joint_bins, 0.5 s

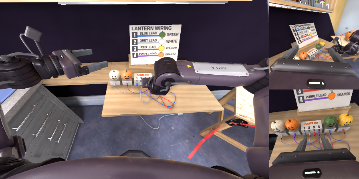R joints 99 33 -94 122 -82 -46 -6, 534 -70 183, 79 5 -61, 6 -100 0, 51. L joints 17 50 28 141 -71 0 -87, 452 169 378, 71 -67 -19, -69 -72 -3, 110. Torso joints 680. Base. Camera 132 4 567, 65 3 -76, 4 -100 0

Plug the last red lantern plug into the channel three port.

done
